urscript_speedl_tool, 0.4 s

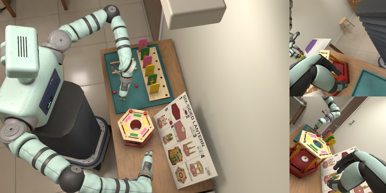R 30 1239 205, 5 95 32, 29 -32 90, 25, tips 13 21 104, 18 58 105, 3 59 105. L -95 1285 542, 0 100 0, 14 0 99, 7, tips 12 -25 105, 13 -53 106, 6 -36 57. Base. Camera 1439, 1 92 39, 100 -2 0

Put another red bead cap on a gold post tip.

speedl(in_tool([-0.001, -0.001, 0.000, 0.00, 0.00, 0.00]), a=5) # right
rq_move(175) # right
set_thumb([0.000, 0.000, 0.000]) # right
set_index([0.000, 0.000, 0.000]) # right
set_middle([0.000, 0.000, 0.000]) # right
speedl(in_tool([-0.011, -0.213, -0.069, 0.00, 0.00, 0.00]), a=5) # left
rq_move(255) # left
set_thumb([0.000, 0.000, 0.000]) # left
set_index([0.000, 0.000, 0.000]) # left
set_middle([0.000, 0.000, 0.000]) # left
set_base([0.000, 0.000, 0.000])
